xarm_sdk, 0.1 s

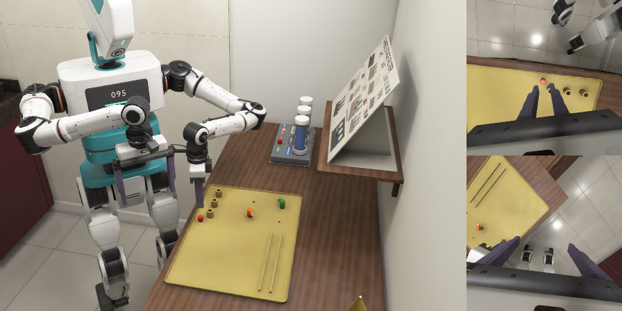R 508 -17 252, 0 0 -100, 0 -100 0, 128. L 403 170 88, -1 0 -100, -93 38 1, 28. Base. Camera 1504 -203 985, -77 35 -53, 42 91 -1
right.set_servo_cartesian([508.1, -17.4, 252.1, -179.8, 0.0, 0.0])
right.set_gripper_position(850)
left.set_servo_cartesian([402.8, 169.9, 88.4, 179.6, -0.1, -112.3])
left.set_gripper_position(189)
base.move(0.0, 0.0, 0.0)

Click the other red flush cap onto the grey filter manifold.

right.set_servo_cartesian([508.1, -16.3, 252.1, -180.0, 0.0, 0.0])
left.set_servo_cartesian([402.8, 171.0, 88.4, 179.7, -0.2, -112.3])
base.move(0.0, 0.0, -1.2)
